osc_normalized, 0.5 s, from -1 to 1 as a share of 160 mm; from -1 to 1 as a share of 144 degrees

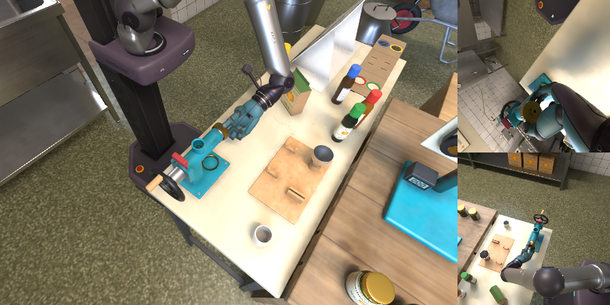R 458 -122 124, -7 -97 24, -31 -21 -93, 43, tips 16 19 124, 24 77 125, 6 76 125, -10 40 65, -21 39 59. Base. Camera 677 -454 649, -26 46 -85, 83 55 4

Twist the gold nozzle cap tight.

[0.004, 0.000, 0.006, -0.023, -0.399, 0.001, 0.45, 0.010, 0.064, -0.022, 0.003, -0.034, -0.003, -0.006, -0.038, -0.006, -0.001, -0.001, -0.025, 0.001, 0.001, -0.019, 0.000, 0.000, 0.000]
